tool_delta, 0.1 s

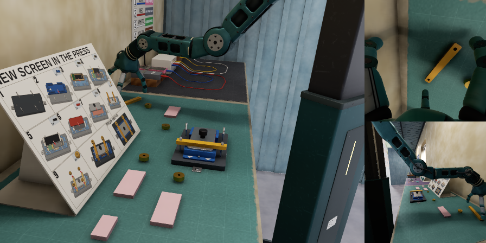R -219 362 1202, -21 97 13, 82 25 -52, 148, tips 0 -93 147, 82 47 146, -82 48 146. Base. Camera 408, 2 37 93, 100 -5 0

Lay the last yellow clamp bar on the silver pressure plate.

R500498511499500499500t500496499i500500500m500500500 B500500500
